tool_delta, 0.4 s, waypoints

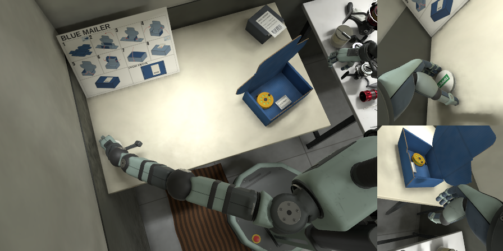R 579 1147 580, 1 100 0, -95 1 31, 33, tips 12 17 104, 18 62 105, 3 62 105, -11 63 102. L -310 1279 289, 0 100 0, 71 0 -71, 78, tips 12 6 104, 17 -84 105, 3 -84 105, -11 -85 102. Base. Camera 1291, -1 96 28, 100 1 0

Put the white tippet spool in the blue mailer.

R500500500500500500501t500500500 L500500500500500500492t500494500i500504500m500505500r500505500
